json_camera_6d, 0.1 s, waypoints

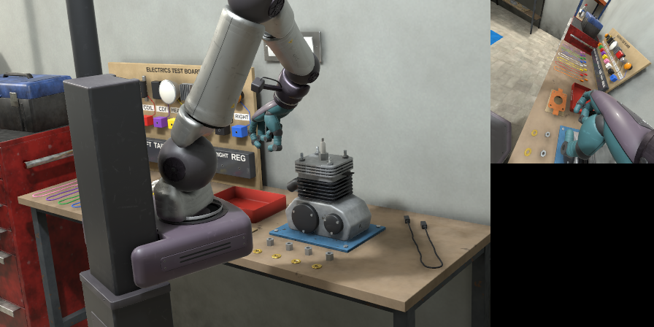R 47 -28 1646, -1 98 21, -56 -18 81, 21, tips 17 22 106, 17 73 108, 6 44 74, -10 40 66, -22 39 59. Base. Camera 1451, -7 -96 -26
{"arm": {"position": [0.047, -0.028, 1.646], "rotation": [-0.827, 0.107, -0.552, -0.563, -0.178, 0.807], "gripper": 0.021, "thumb": [0.017, 0.022, 0.106], "index": [0.017, 0.073, 0.108], "middle": [0.006, 0.044, 0.074], "ring": [-0.010, 0.040, 0.066], "little": [-0.022, 0.039, 0.059]}, "base": [0.000, 0.000, 0.000]}

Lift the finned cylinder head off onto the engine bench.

{"arm": {"position": [0.090, -0.051, 1.671], "rotation": [-0.767, 0.064, -0.639, -0.640, -0.154, 0.753], "gripper": 0.021, "thumb": [0.017, 0.022, 0.106], "index": [0.017, 0.073, 0.108], "middle": [0.006, 0.044, 0.073], "ring": [-0.010, 0.040, 0.065], "little": [-0.022, 0.039, 0.059]}, "base": [0.000, 0.001, 0.000]}
